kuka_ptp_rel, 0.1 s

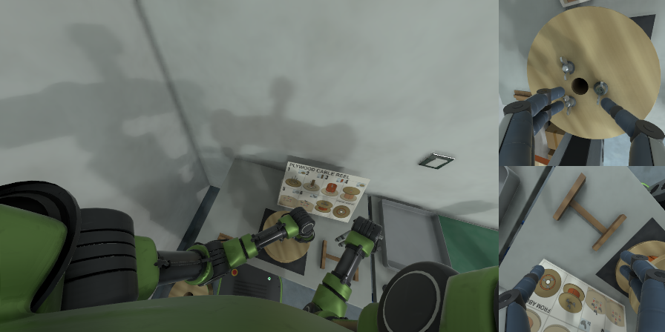R joints 31 -17 113 -18 -60 -152, 352 -422 188, 0 0 -100, -56 83 0, 112, tips 0 -65 145, 12 64 147, -12 64 147. L joints -57 9 82 18 -76 129, 320 -157 153, 8 27 -96, -26 -92 -28, 53, tips 0 37 145, 12 -33 147, -12 -33 147. Torso joints 842. Base. Camera 102 9 1033, 55 9 -83, 15 -99 0

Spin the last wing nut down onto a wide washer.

R: GRIP(112.2)
L: PTP_REL {A1 0.58, A2 -0.51, A3 0.59, A4 0.15, A5 -0.28, A6 -0.54}
L: GRIP(52.3)
